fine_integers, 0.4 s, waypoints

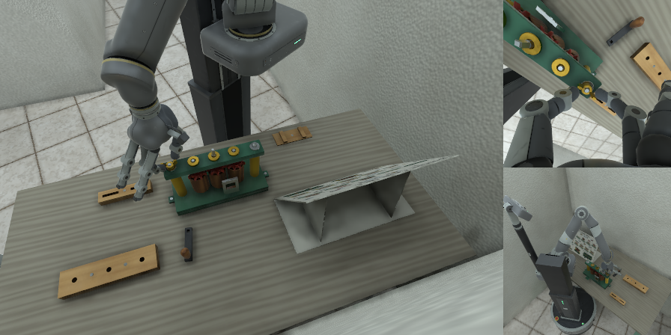R 120 -401 215, 1 -3 -100, 14 -99 3, 28, tips 0 -26 175, 30 125 157, 0 25 177, -30 125 157. Base. Camera 565 -550 781, -38 42 -83, 74 67 0
11956,-40052,21506,31002,2247,94,2778,0,-2646,17500,3034,12479,15679,0,2462,17733,-3034,12460,15686,0,0,0

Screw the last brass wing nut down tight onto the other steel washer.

11921,-40089,22662,30999,2171,97,2964,0,-2824,17608,3034,12505,15724,0,2509,17729,-3034,12505,15649,5,0,13
